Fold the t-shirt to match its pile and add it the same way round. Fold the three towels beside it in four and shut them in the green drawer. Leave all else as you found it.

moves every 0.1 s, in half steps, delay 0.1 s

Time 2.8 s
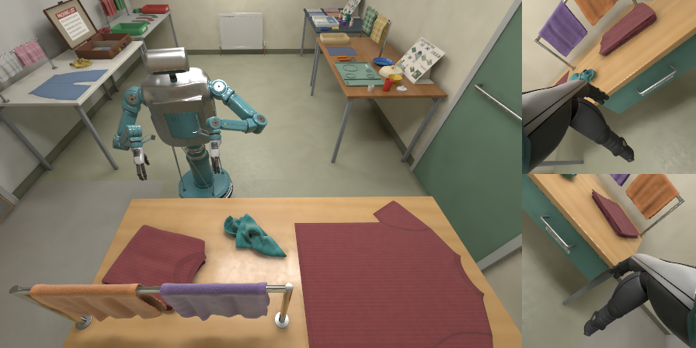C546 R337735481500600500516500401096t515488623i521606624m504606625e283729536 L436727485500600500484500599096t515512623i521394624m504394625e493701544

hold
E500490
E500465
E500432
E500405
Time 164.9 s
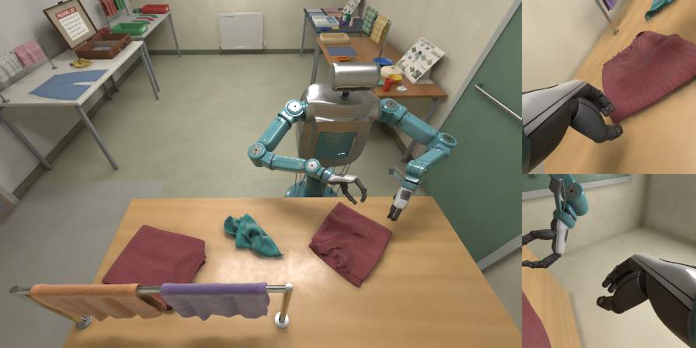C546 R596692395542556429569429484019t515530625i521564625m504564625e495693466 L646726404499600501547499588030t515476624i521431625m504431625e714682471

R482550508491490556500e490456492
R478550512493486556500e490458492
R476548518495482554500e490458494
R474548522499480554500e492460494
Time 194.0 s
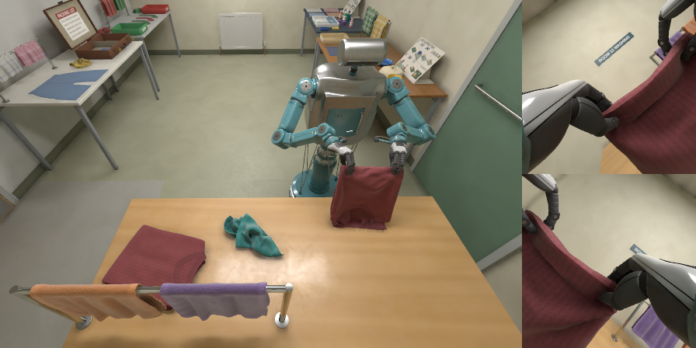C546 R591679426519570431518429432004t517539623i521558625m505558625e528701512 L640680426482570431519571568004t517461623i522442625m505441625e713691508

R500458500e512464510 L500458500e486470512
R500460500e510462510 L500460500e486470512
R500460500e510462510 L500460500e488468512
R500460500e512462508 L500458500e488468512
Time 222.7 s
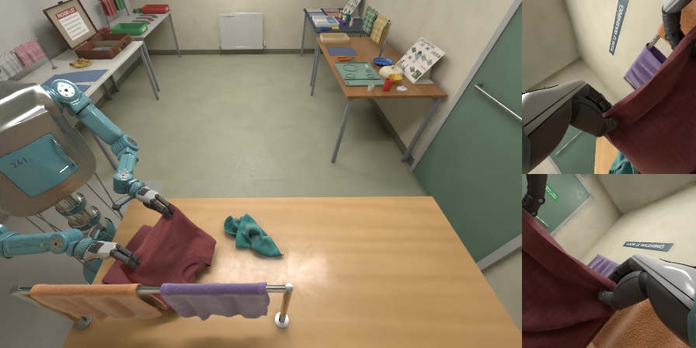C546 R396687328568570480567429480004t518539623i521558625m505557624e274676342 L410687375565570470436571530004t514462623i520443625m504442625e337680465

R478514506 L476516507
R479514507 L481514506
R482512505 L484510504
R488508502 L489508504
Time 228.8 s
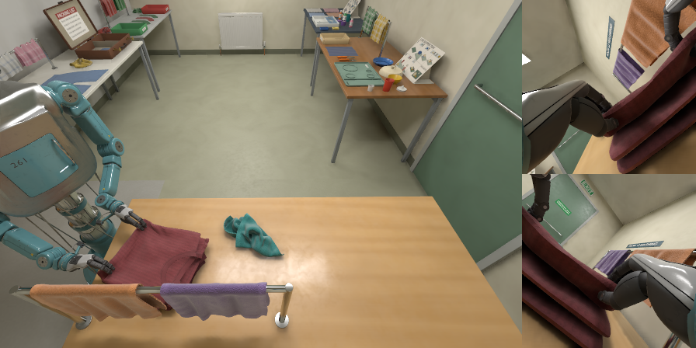C546 R351731340575564485563423488004t518539623i521558625m505557624e237694372 L365731387569564466443577529004t514461623i520443625m504442625e308692478

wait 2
R498502501501498497500 L498502501
R496504505 L495504503499500498500
R494506506 L494506506
R492508507499500498500 L492508507499500498500
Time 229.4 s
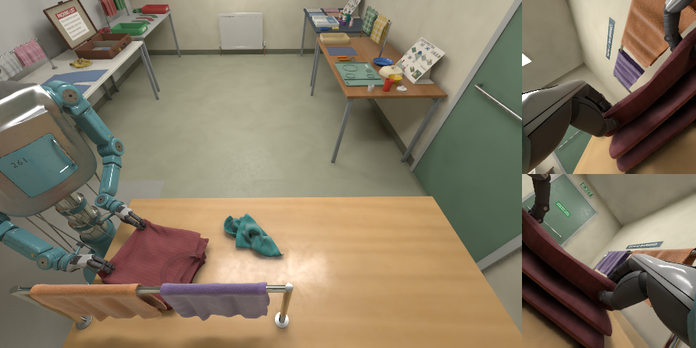C546 R351731341576564486562423488004t518539623i521558625m505557624e237694372 L365731388569563466443577528004t514461623i520443625m504442625e308692478

R492508507500500496500 L492510507498500497500
R492508507 L492508507
R493508504 L492506507
R495506503499498498500e497500495 L494506506499502498500
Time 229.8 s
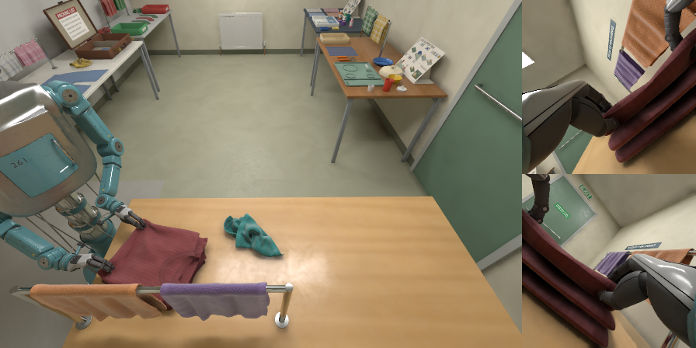C546 R349733342577562486561422488004t518539623i521558625m505557624e237694375 L363733389570562465445579528004t514461623i520443625m504442625e308693479

Re498500492
R500500500500500500500 L500502500500500500500
hold
hold
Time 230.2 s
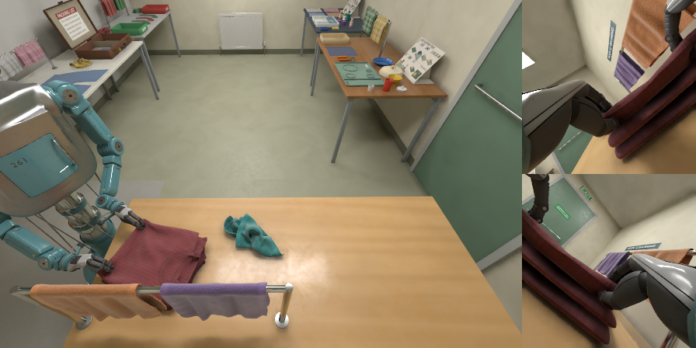C546 R349733343578562486561421489004t518539623i521558625m505557624e237694374 L363734390571561465445579528004t514462623i520443625m504442625e308692479

hold
Lt503483494i500513495
Lt503485495i500512496m500506498
L498498501m500505498
Rt499512496i500490497m500497499 Lt502490497i500509497m500504499
Rt498501499i500498499m500502500 Lt501498499i500502498m500500499
Rt497493501i500504500m499505501 Lt501507501i500495500m500496500
R498498501 L498498501t500504501i500497500m500498500
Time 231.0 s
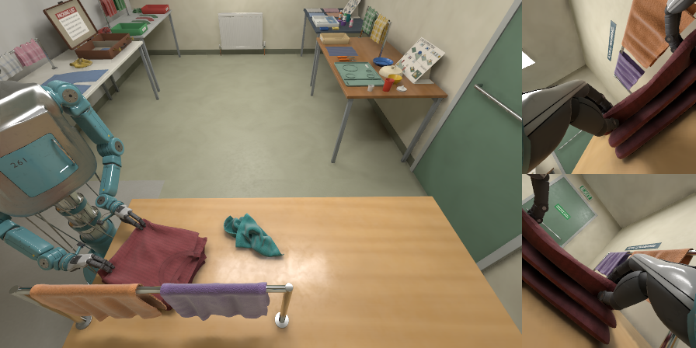C546 R349733343578562486561421489005t518538623i521558625m505558625e237694374 L363733390571561465445579528006t515462624i521443625m504441626e308692479

Rt497489501i500509501m499509501 Lt500510500i500492500m500493500
R498498501t498493500i500504500m500503500 L497498502t500504500i500497500m500497500
R495498503t499490500i500507500m500507500 L494498501t500508500i500493500m500493500
R489500504t499494500i500501500m500501500 L489498504t500505500i500498500m500498500
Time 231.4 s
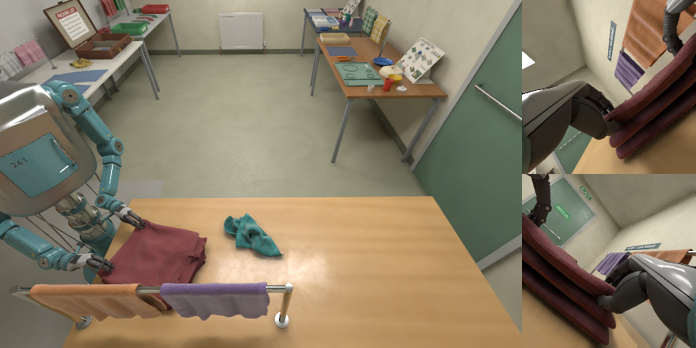C546 R348733343578561486560421489021t515530624i521566625m504566626e236694374 L362733390571561465445579528019t515470624i521436625m504436625e307692480

R478500506t500489500i500506500m500506500 L479498507t500511500i500493500m500493500
R468502509t500491501i500503500m500503500 L468500509t500507500i500498500m500499500
R465500511t500485501i500507500m500507500 L464498509t500512500i500493500m500494500
R465496511t500496500i500503500m500503500 L466496510t500504500i500497500m500497500
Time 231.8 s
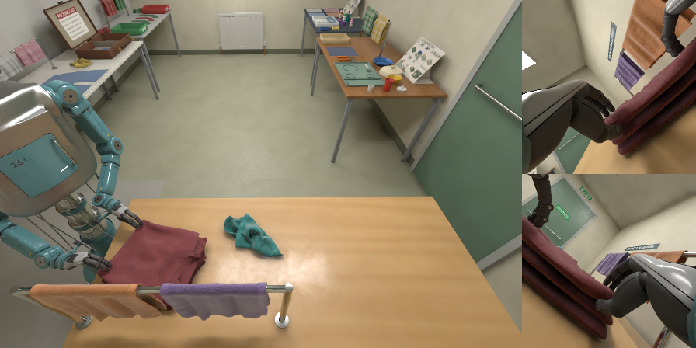C546 R344733344577562486561421489034t515521624i521570625m504570625e232693376 L358733391570562465445579528032t515477624i521430625m504430625e305693482

R466492510i500504500m500504500 L469492511501500502500t500503500i500494500m500494500
R468490509499500503500i500503500m500503500 L469490511502500503500i500497500
R471486510 L468486509i500497500m500497500
R471482510501500502500 L472482507501500502500t500501500i500498500m500498500
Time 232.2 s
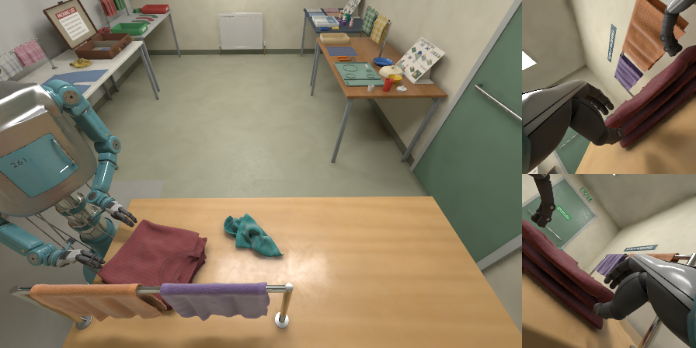C546 R336731347577563486562422489044t515517624i521576625m504576625e222692378 L350731394569563465444578528043t515482624i521425625m504425625e300693486

R476482507502500503500 L476480507502500503500
R480480505500500504500 L481480506
R482478505500500504500 L482478505502500503500
R486474503501500506500 L486474503501500506500
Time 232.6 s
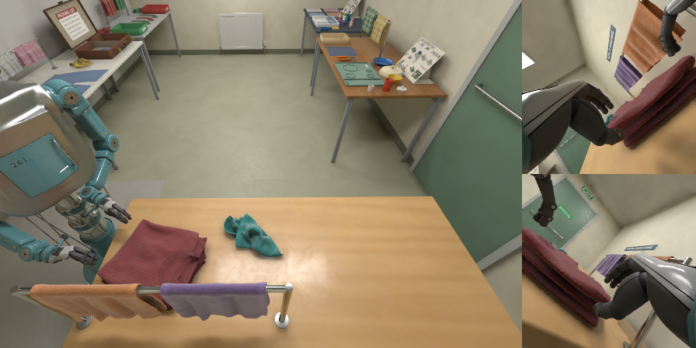C546 R331727348575564486563424488044t515517624i521576625m504576625e216691377 L345727395568564466443576529045t515483624i521423625m504423625e298693489

R489472504501500506500 L488472502501500506500
R490470503501500506500 L490470503503500505500
R492470502501500506500 L492470502503500505500
R494472501 L496472500503500505500
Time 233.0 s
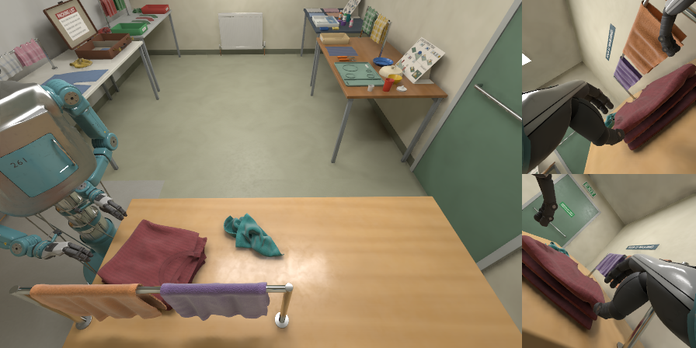C546 R328722349572568486567427488044t515517624i521576625m504576625e210689372 L342721396565568467439573531045t515483624i521423625m504423625e295692492

R497476502502500503500 L498476501
R500482500 L498482501502500503500e504500502
R502490499 L500490500
R500496500500500500500
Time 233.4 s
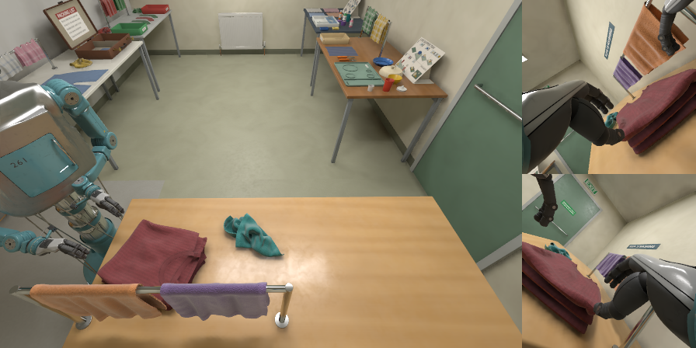C546 R327716349570570487569429487044t515517624i521576625m504576625e207688365 L341716396563571468437571532045t515483624i521423625m504423625e294692493

hold
hold
B499501499
B496505494
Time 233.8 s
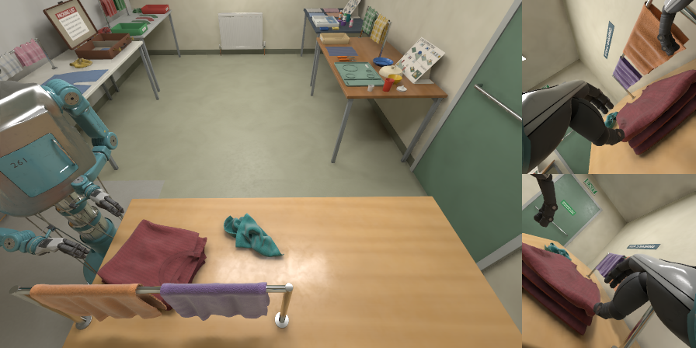C546 R327716349570570487569429487044t515517624i521576625m504576625e206688365 L341716396563571468437570532045t515483624i521423625m504423625e295692493

B491513485
B484522473
B478531463
B473539454
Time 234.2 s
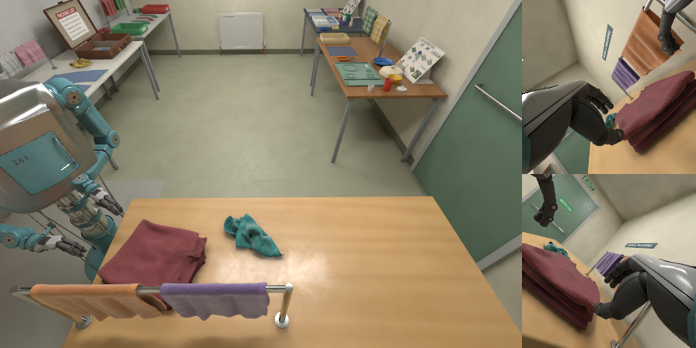C546 R323716352569570484568429484044t515517624i521576625m504577625e203688374 L339716398561571466438570535045t515483624i521423625m504423625e297692498

B469545447
B466549442
B465552440
B465553439
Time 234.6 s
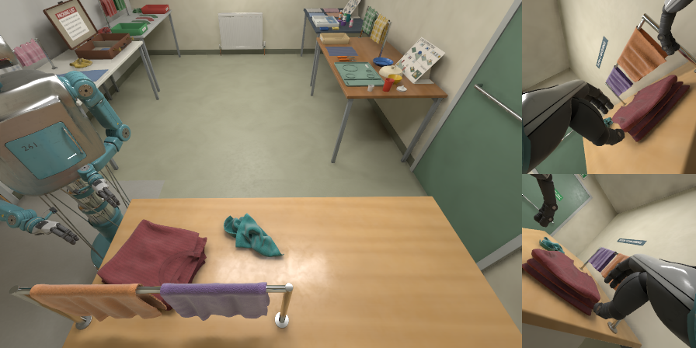C546 R306716369565570472564429472044t515517624i521576625m504576625e192688417 L331716411554571455446571546045t515483624i521423625m504423625e309692519

B465552439
B467549442
B470545447
B474538454
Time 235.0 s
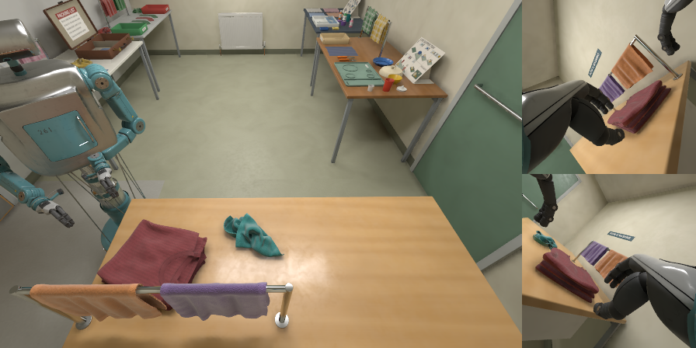C546 R294716388559570460558429460044t515517624i521576625m504576625e190688456 L325716426545571445455571555045t515483624i521423625m504423625e323692534

B478531463
B484523473
B490513484
B497505493
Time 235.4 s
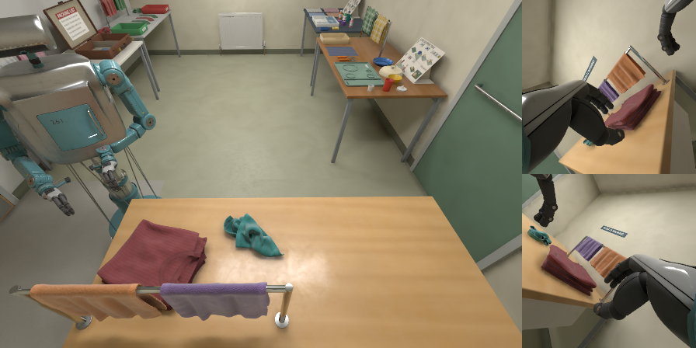C546 R288716400554570454553429455044t515517624i521576625m504576625e191688475 L324716434539571441461571559045t515483624i521423625m504423625e331692541

B500507493
B501517485
B501530474
B502542465
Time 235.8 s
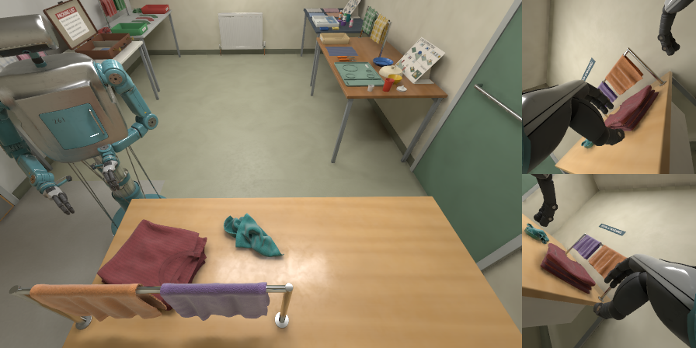C546 R288716401553570453552429453044t515517624i521576625m504577625e193688478 L324716434537571440463570560045t515483624i521423625m504423625e335692541

B502551457
B503557451
B504561447
B504563445
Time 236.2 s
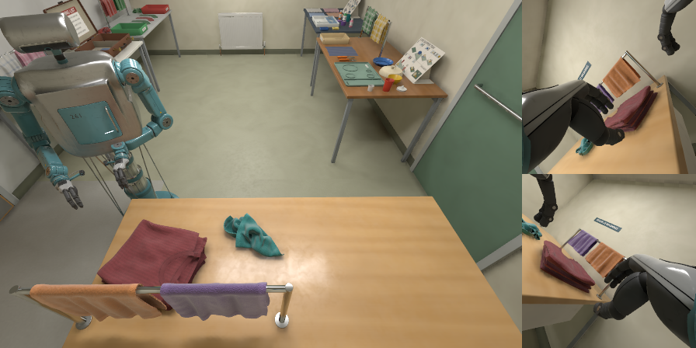C546 R295716410546570445545429446044t515517624i521576625m504577625e216688503 L336716437528571435472571565045t515483624i521423625m504423625e366692541

B504562446
B504559448
B504554453
B503546460
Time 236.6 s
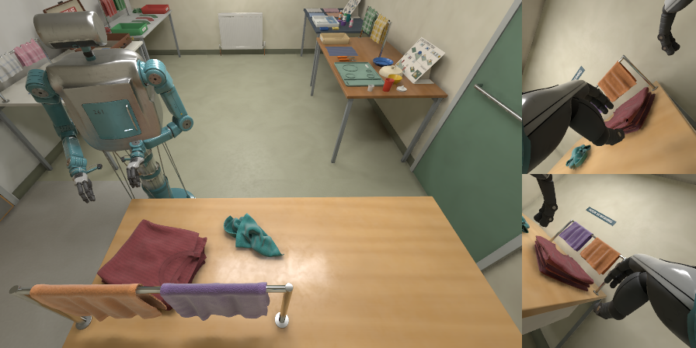C546 R304716418536570438535429439044t515517624i521576625m504576625e241688522 L349716438517571431483571569045t515483624i521423625m504423625e395692535

B502536468
B501526477
B500514487
B501506496
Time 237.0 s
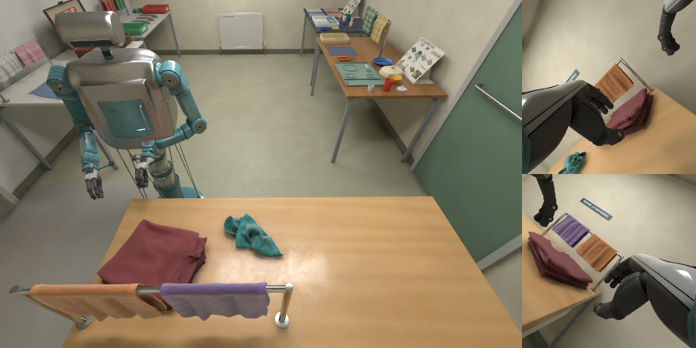C546 R310716422530570435530429436044t515517624i521576625m504576625e253688530 L356716437510571430489570570045t515483624i521423625m504423625e408692531

B505509498
B511520496
B517533492
B522543490
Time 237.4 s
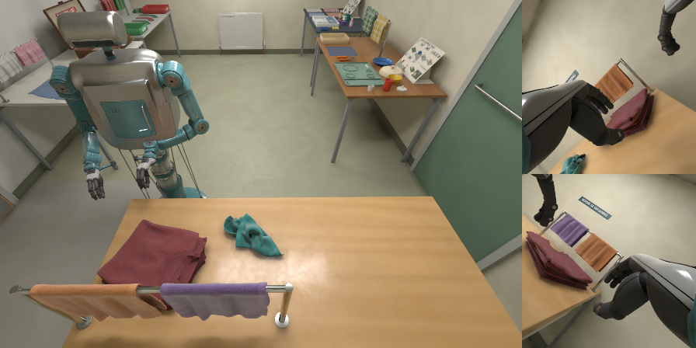C546 R314716419530570435528429436044t515517624i521576625m504576625e262688527 L361716435510571430490571570045t515483624i521423625m504423625e417692527

B525550488
B527553487
B527554487
B526552488
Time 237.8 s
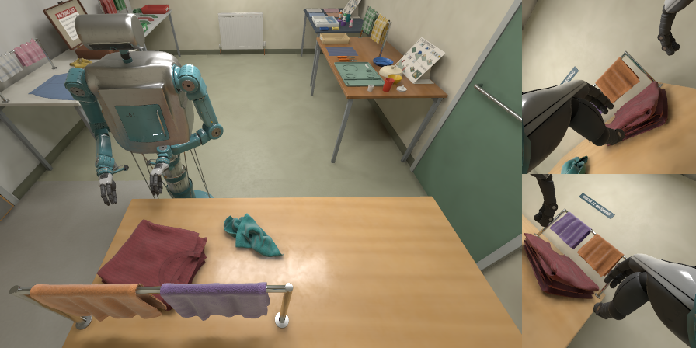C546 R334716411527570434526429435044t515517624i521576625m504576625e286688520 L381716424507571430493570571045t515483624i521423625m504423625e441692514

B524547489
B520539490
B515529492
B509518495
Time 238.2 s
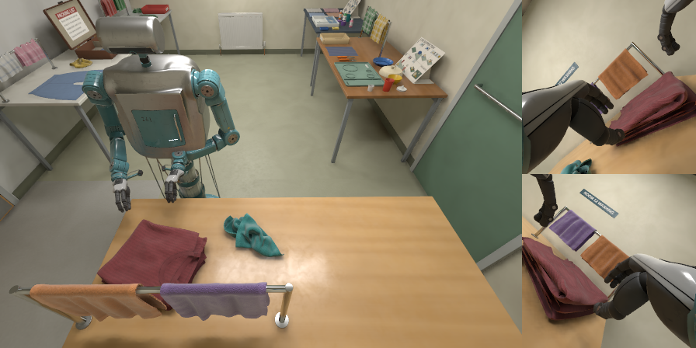C546 R352716402524570433524429434044t515517624i521576625m504577625e305688514 L399716414504571430495570571045t515483624i521423625m504423625e459692503

R496500502500500500500 B503507499
hold
hold
hold
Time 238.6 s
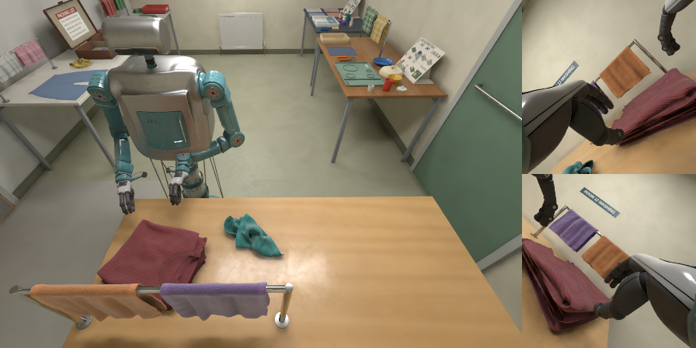C546 R354716401524570433524429434044t515517624i521576625m504576625e306688514 L401716413504571430496571571045t515483624i521423625m504423625e461692502

hold
hold
R500500500
hold
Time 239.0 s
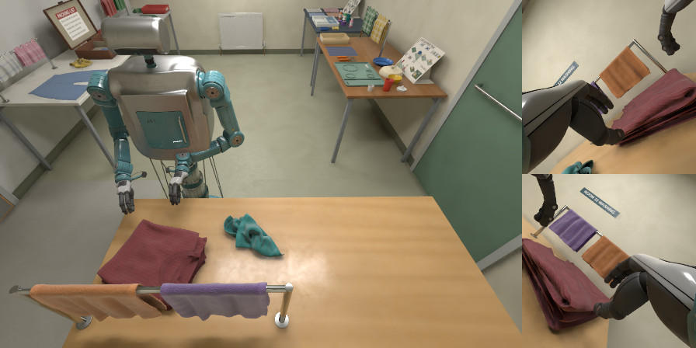C546 R354716401524570433524429434044t515517624i521576625m504576625e306688514 L401716413504571430495570571045t515483624i521423625m504423625e461692502

hold
R500488492502502500500t500499500i500501500 L502488490
R502476482502504500500m500501499 L502476478502500500500t500501501i500499500m500499500
R502464470502504500500m500501499 L504462464504502500500
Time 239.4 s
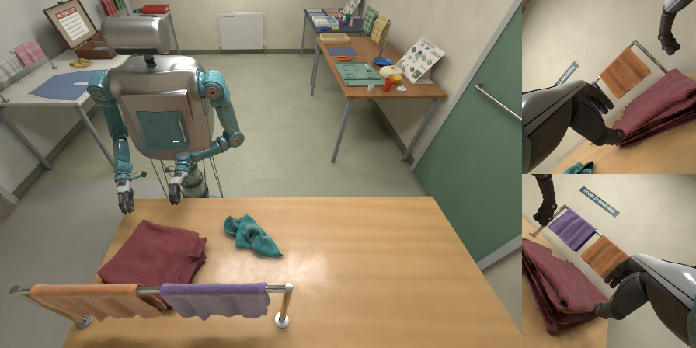C546 R354714400523571434523430433045t515517624i521577625m504577625e305688511 L402713411504571430496570571046t515483624i521423625m504423625e461692501

R504454460504506502500t500498500i500501500m500502500 L507454454506502500500t500501500m500498500
R505446454506508502500i500501500 L507446446506502500500i500499500
R505442452506508502500i500502500 L509442442506502500500t500501500i500498500
R505442450504508502500m500501500 L509442440506502500500m500499500e495500444
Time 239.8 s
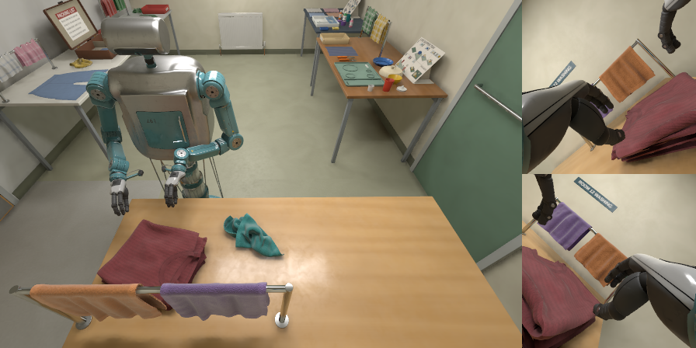C546 R354704391519573435520432430048t515515624i521578625m504578625e300688502 L403704401503574433496567574048t515484624i521422625m504421626e460693496

R505442448504510500500t500498500i500502500m500502500 L509444438506502500500t500502500m500499500e495498436
R505444446506510500500 L509444436506502500500i500499500e493494434
R505446446506508502500 L509446438506502500500t500502500i500499500m500498500e491492434
R505446444506508502500i500501500 L507446438506502502500e497486426
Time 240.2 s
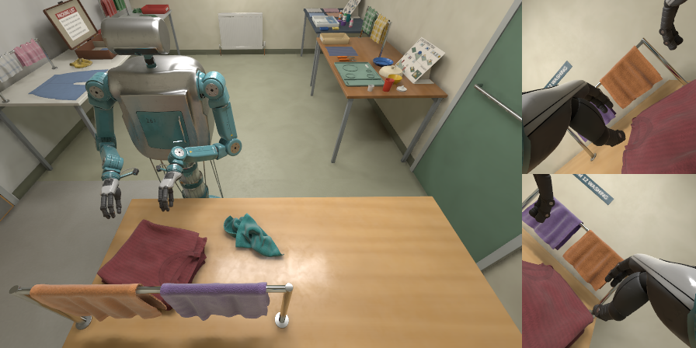C546 R355692380514576437516435426051t515514624i521580625m504580625e300688487 L405692388503577437498564577051t515486624i521420625m504420626e459692483

R505448444506508500500t501499500i500502500m501501500 L507448436508502502500i500498500e509476412
R505450442504510500500 L511450434508502500500t500501500e509470414
R505452442504510502500t500498500m500502500 L511452434506502500500t500502500i500498500m500499500e499470426
R505452442504508502500 L507452434506502500500e499466430
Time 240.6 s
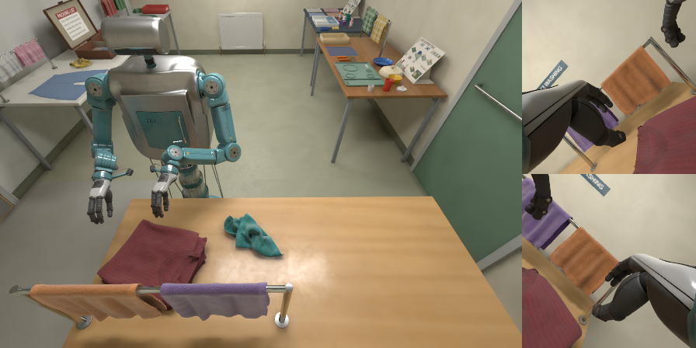C546 R356680366509579439511439422053t515513624i521581625m504581625e306686466 L407680373501581441499559581054t515488625i521419625m504419626e459686462

R503454442506506500500t500498500i500501500m500502500 L507454434506502500500i500499500m500498500e507456422
R503456440506506500500 L509454432506502500500i500499500e505454428
R503456438504504500500t500498500i500502500m500502500 L509456430506500500500t500502500i500498500m500498500e497454436
R503456438504504500500 L505456430506500500500e501444434
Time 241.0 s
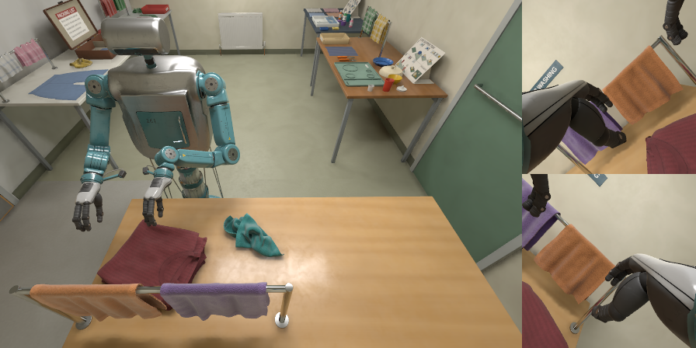C546 R357671355506581442508442419056t515511624i521582625m504583625e310682455 L408671360501583445500555583056t515489625i521418625m504417625e459679450

R503458438504504500500t500498500i500502500m500502500 L505458430506500500500i500498500m500498500e503440436
R505458436504504500500e519452438 L507460428506500500500e505434440
R503460434504504500500t500498500i500502500e507442438 L505460428506500502500t500502500i500498500m500498500e499434446
R503460434504504500500m500501500e505436440 L505460428506500502500i500499500e485438454
